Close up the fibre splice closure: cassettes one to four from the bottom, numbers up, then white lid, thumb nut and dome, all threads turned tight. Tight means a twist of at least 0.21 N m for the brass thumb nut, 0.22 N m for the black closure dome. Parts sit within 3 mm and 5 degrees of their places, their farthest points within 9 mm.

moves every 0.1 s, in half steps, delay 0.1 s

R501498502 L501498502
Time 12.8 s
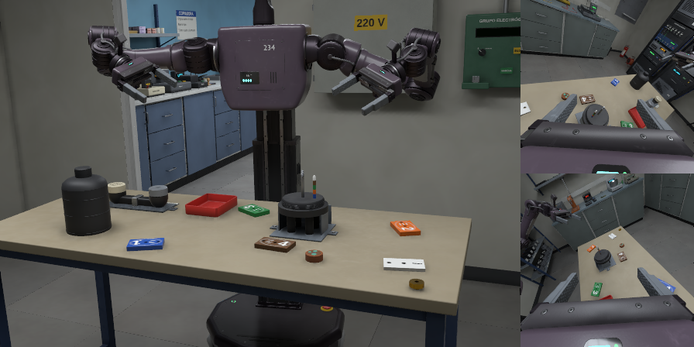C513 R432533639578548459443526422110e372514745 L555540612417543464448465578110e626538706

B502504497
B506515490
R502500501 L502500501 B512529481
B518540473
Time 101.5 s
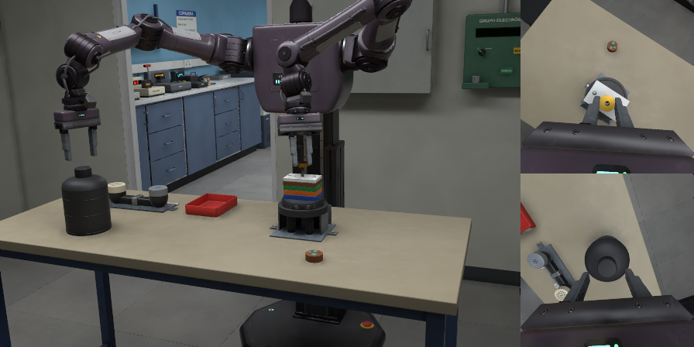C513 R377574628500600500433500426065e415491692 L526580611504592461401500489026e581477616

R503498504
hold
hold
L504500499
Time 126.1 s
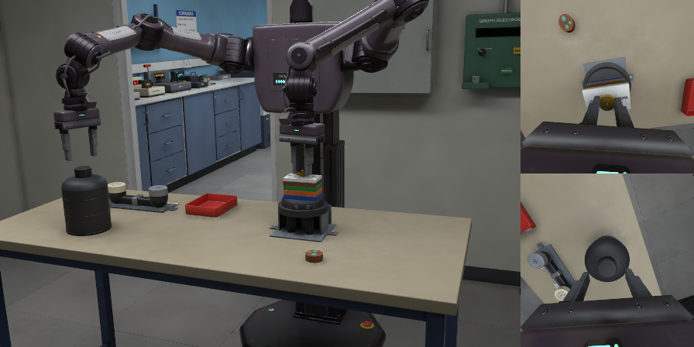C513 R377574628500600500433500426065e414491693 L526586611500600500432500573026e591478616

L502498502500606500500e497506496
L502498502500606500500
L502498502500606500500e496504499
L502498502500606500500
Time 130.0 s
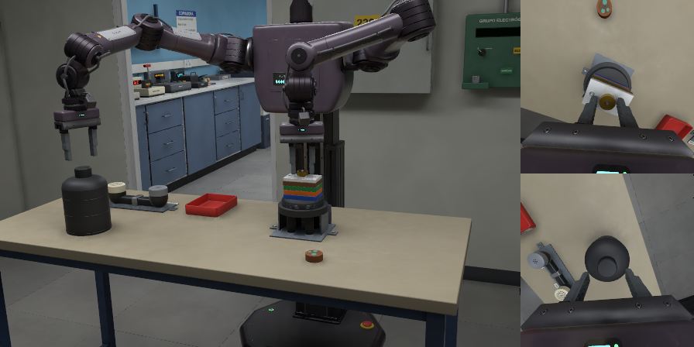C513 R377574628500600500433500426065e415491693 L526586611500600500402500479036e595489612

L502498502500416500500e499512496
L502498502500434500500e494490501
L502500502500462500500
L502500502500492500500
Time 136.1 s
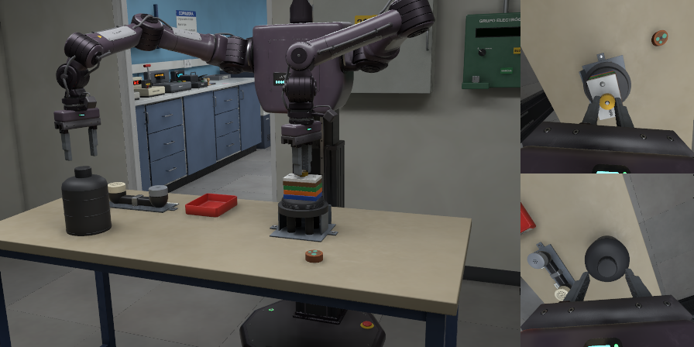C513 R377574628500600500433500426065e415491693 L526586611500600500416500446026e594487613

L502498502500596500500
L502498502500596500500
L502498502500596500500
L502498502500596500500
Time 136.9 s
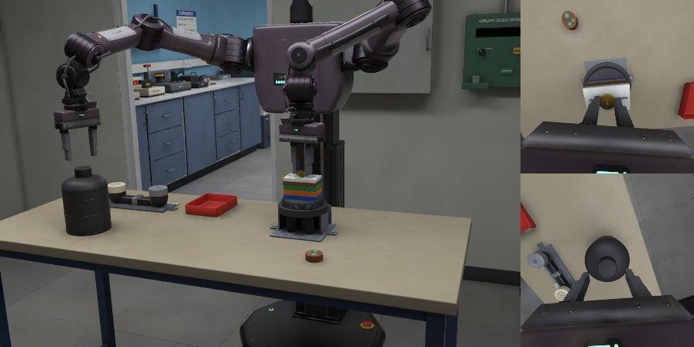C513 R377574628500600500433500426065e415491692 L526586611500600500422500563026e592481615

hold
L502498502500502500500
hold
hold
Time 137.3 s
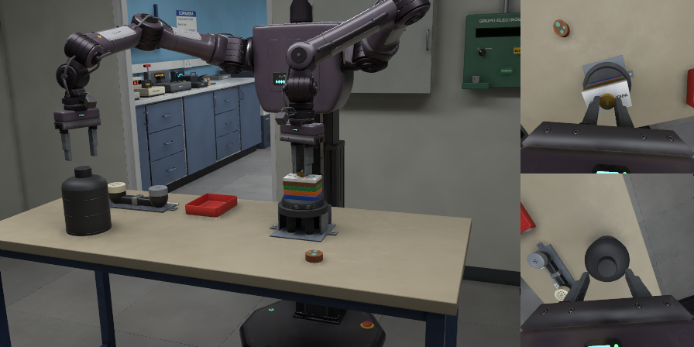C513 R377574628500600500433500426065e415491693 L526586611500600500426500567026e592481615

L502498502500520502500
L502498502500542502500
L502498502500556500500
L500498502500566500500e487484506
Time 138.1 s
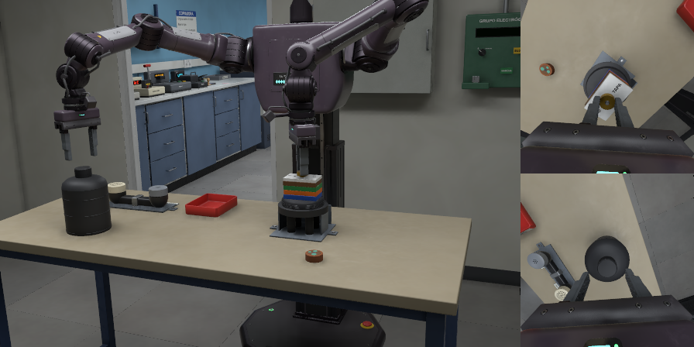C513 R377574628500600500433500426065e415491693 L525586611500600500498500600028e591479616

L502498502500488500500
hold
hold
hold
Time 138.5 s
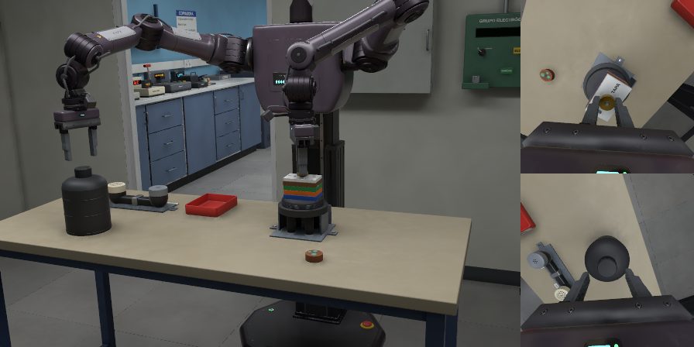C513 R377574628500600500433500426065e414491693 L525586611500600500492500600027e591480616

hold
L504500501500516500500
L507500503500534500500
L504500501500550500500
L504500501500560500500e496502499
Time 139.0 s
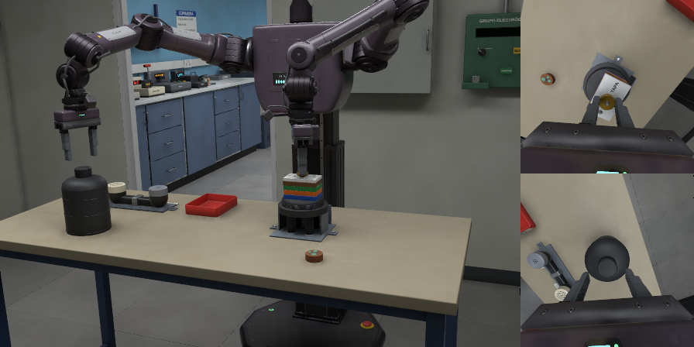C513 R377574628500600500433500426065e415491693 L526586611500600500508500600028e591479616

L502500502500562500500
L502498502500562500500
L502498502500560500500
L503498504500558500500e501512494
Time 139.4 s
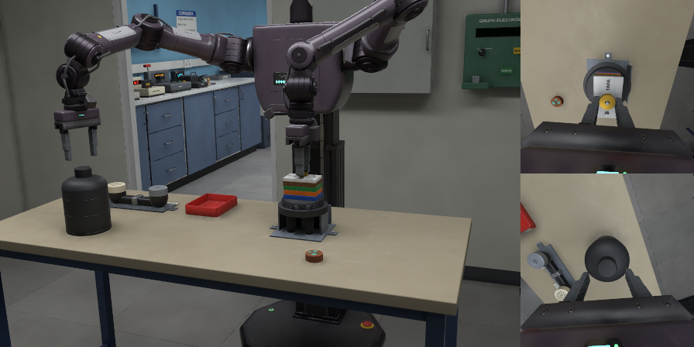C513 R377574628500600500433500426065e415491692 L526586611500600500552500585027e590477617

L503498504500550500500
L503500504500542500513
L502500502500526500500
hold
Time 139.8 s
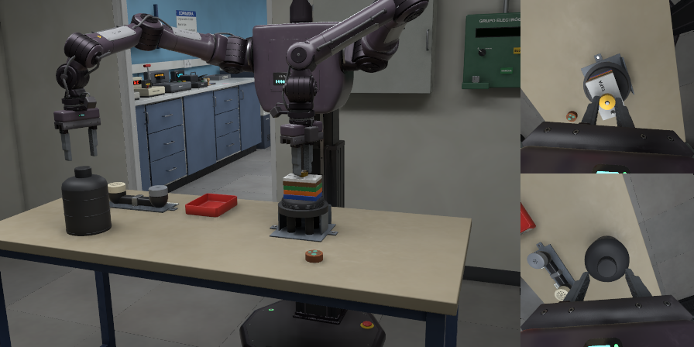C513 R377574628500600500433500426065e414491693 L526586611500600500578500563028e590478616

hold
hold
hold
hold
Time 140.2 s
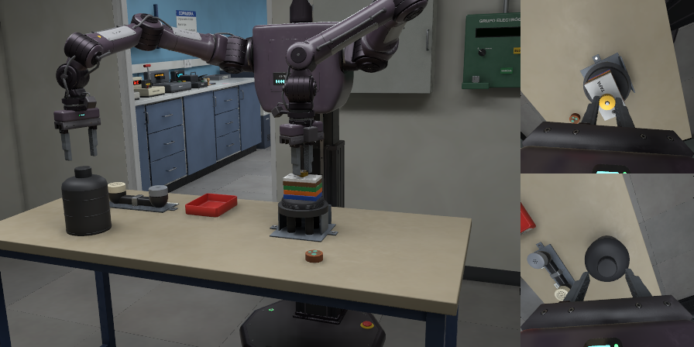C513 R377574628500600500433500426065e414491693 L526586611500600500579500561040e590479616

L502498502
hold
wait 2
R504514501 L506484501500498502500
R504530501 L510468498500492502500
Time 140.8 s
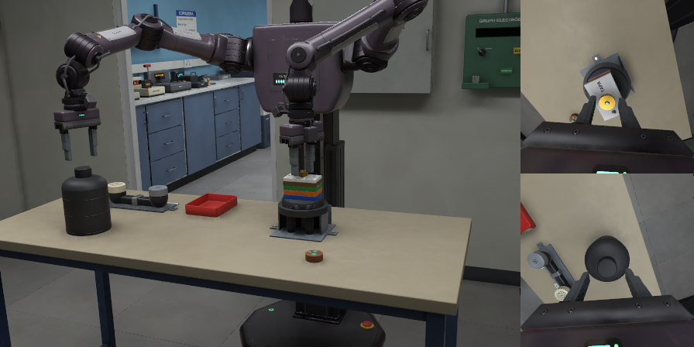C513 R377575628500600499433500426065e414492692 L526585611500600500579500561040e592478616

R505540503 L521466490503478504500
R502540502 L533472482507462505500
R504532501 L544478474508450509500
R504520501 L551484467508442511500e581536508
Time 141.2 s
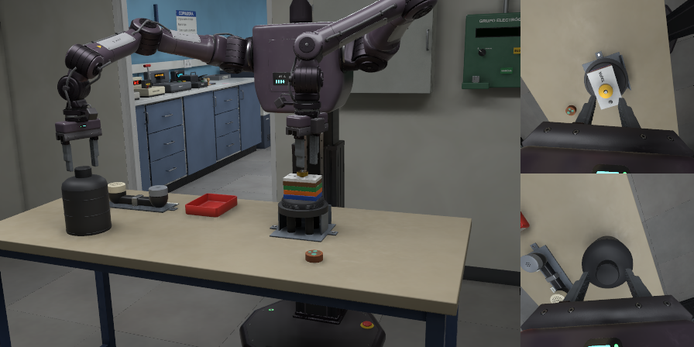C513 R377584628500600500433500426065e414496692 L531579608496600503564500577040e603478619

R505508503 L555488466506438513500e588548513
R505500503500500500460 L555488466504436513500
R502498502500500500460 L553486466502438514500
R500498502500500500460 L553486464502438514500
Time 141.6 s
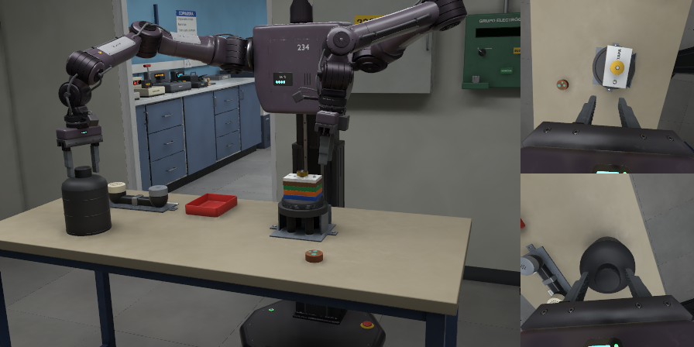C513 R377586628500600500433500426065e414497692 L542576600485599503521500598040e623488624

L553488464500438514500
R503498504500500500460 L552488462498438514500
R503498504500500500460 L554488462496438513500
R503498504500500500490 L554486460494438513500
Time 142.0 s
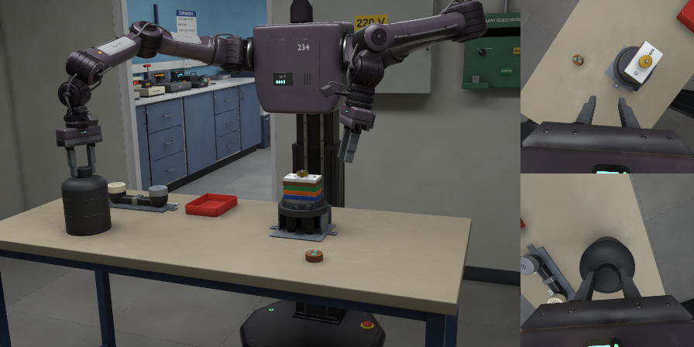C513 R377586628500600500433500426043e414497691 L555573590474596491468500595040e638496633

R502498502498500500490 L554486460494438511500
R502498502500500500490 L554488462494440511500
R502498502500500500500 L547488467492448510500
L540490473491458506500
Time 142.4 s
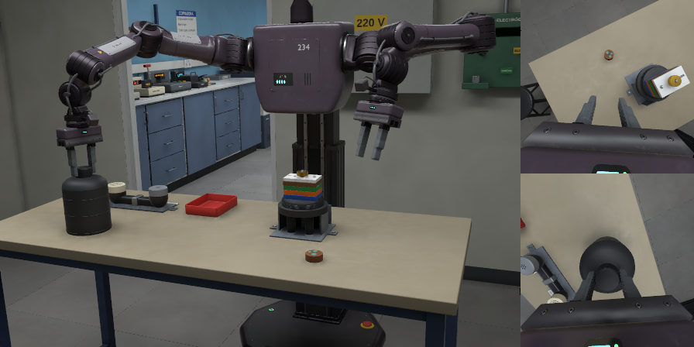C513 R377586628500600500433500426043e414497691 L566571582473593476433499574040e646504642

L529492483494470503500
L519494491496480503500
L509496496498490500500
hold
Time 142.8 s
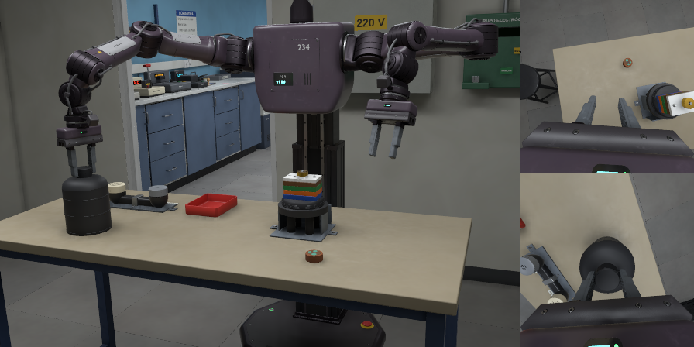C513 R377586628500600500433500426043e414497691 L571569578476591467419500559040e648506645

L500500502
hold
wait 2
R500498502
L501498504
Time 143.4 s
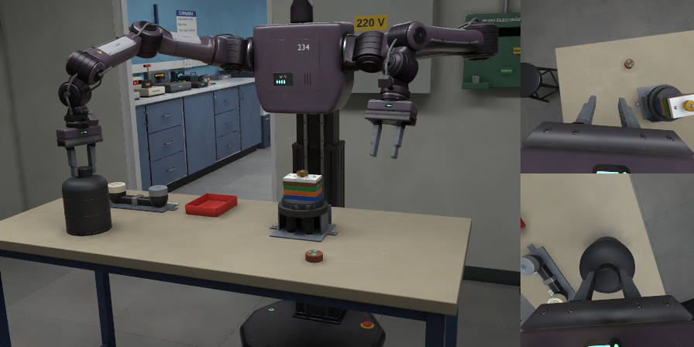C513 R377586628500600500433500426043e414497691 L571570578476591467419500558040e648506644

hold
hold
R505482503
R513468502
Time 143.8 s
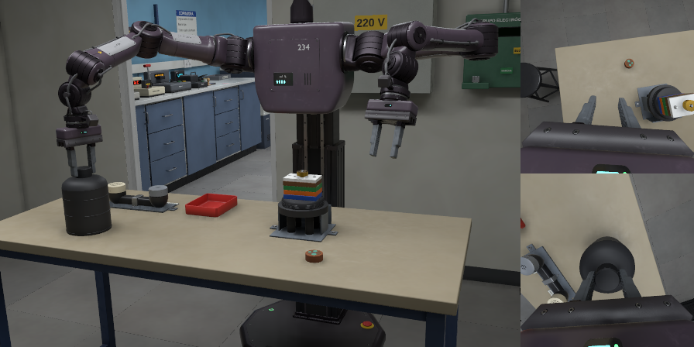C513 R378585628500600500433500426043e414496692 L571569578476591467419500559040e648506644

R534460498500494500500
R560458497500490500500
R584456493500488500500
R602458492500486500500
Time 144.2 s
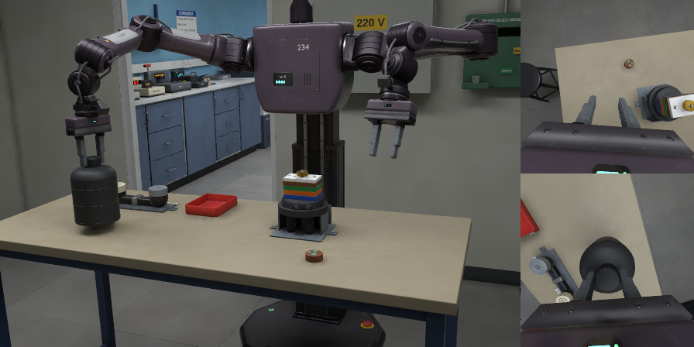C513 R389577627500600500438500422043e413491696 L571569579476591467419500559040e648506644

R612458490500484500500
R614458488500482500500e513468496
R616456488500482500500e522458488
R618456489500482500500e527458481
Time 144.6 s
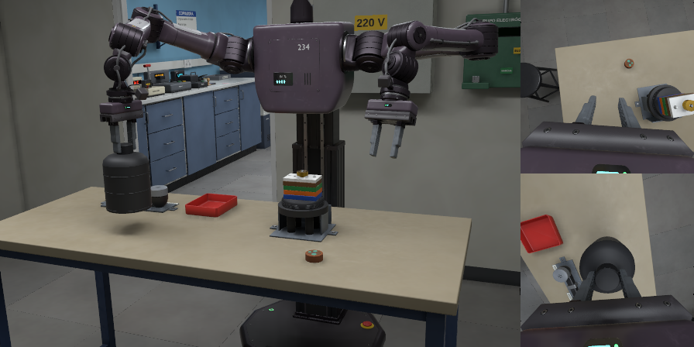C513 R414568624499600500449499414043e415484697 L571569578476591467419500559040e648506644

R616458492500482498500e533454478
R614458490500482498500e536458473
R616456490500482500500e545456468
R616456490500482500500e551456467
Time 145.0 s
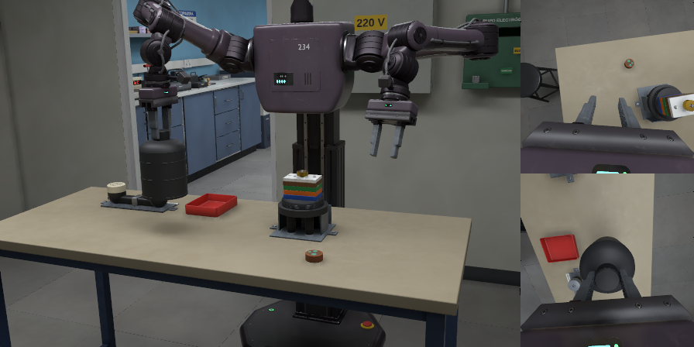C513 R440559621499600500461500408043e423474693 L571570578476591467419500558040e648506644

R614458490500482500500e551464465
R614458490500484498500e559460465
R614458490500484498500e565460466
R614458490500482500500e565470464
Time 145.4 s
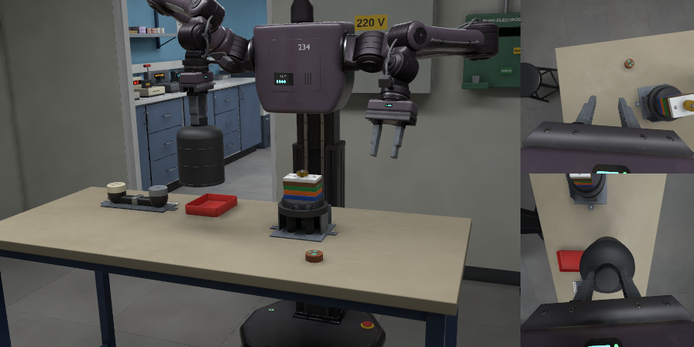C513 R466550618500600500474500404043e435465686 L571570578476591467419500558040e647506644

R614458490500482500500e567476464
R614458488500482498500e578468472
R614462490500482498500e585470475
R614464490498482500500e587482473
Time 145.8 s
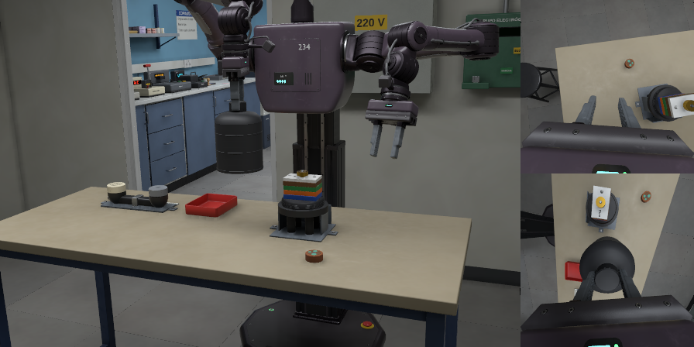C513 R492541615500600500487500401043e452458680 L571570578476591467419500558040e647506644

R616470490498482500500e588492470
R614476490500484500500
R602490492500486500500
R584506493498486498500
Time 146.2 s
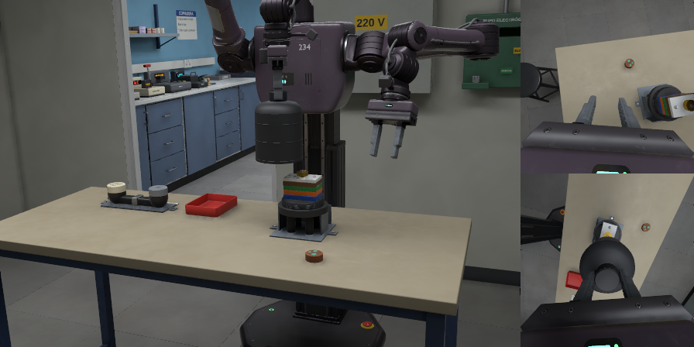C513 R517537612499600500500500400043e471457674 L571570578476591467419500558040e647506644

R558526496500490498500
R534540498
R514540502500498500500
R503530504
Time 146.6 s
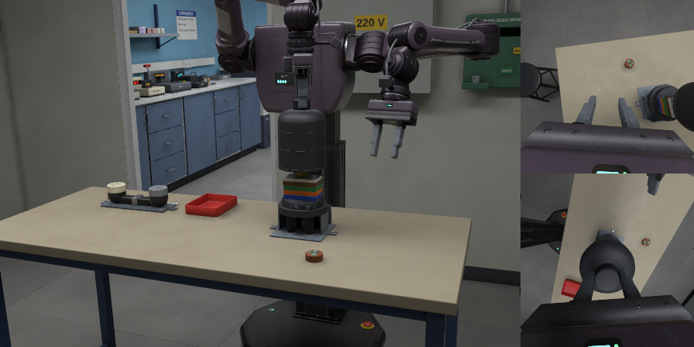C513 R526545611499600500505500400043e477461670 L571570578476591467419500558040e647506644

R499514504
R499502504 L499498504
hold
hold
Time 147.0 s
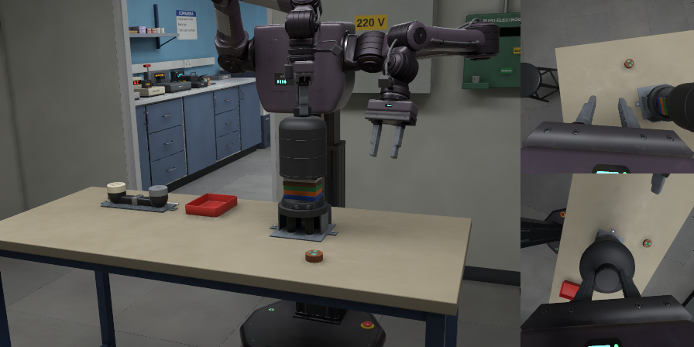C513 R526547611499600500505500400043e476462669 L571570578476591467419500559040e647506644

hold
hold
R497498505
R495498505
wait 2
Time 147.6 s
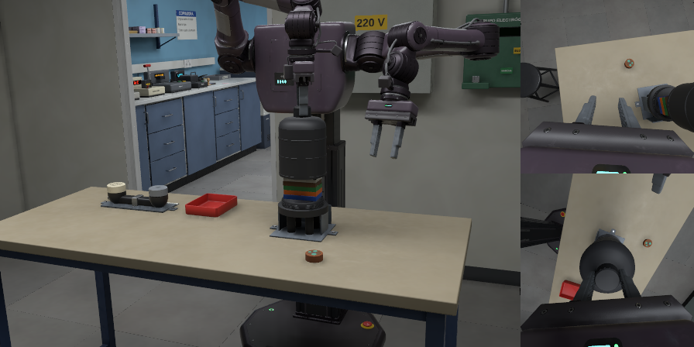C513 R526547611499600500505500400043e476462669 L571570578476591467419500559040e647506644

hold
R498504502
R496512503500500498500
R496516503
R496516501
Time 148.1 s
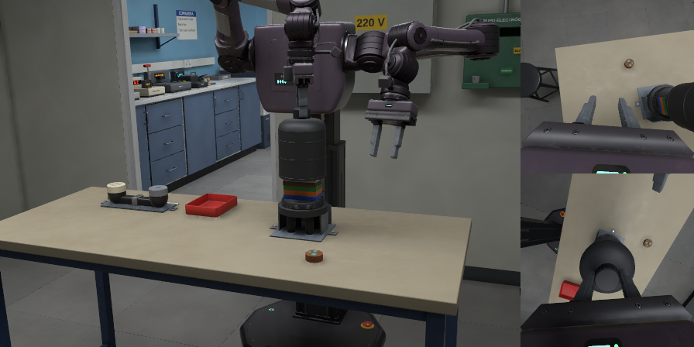C513 R526549611500600500505500400043e475464668 L571570578476591467419500559040e647506644

R498522502
R501528504
R499532504
R499530504
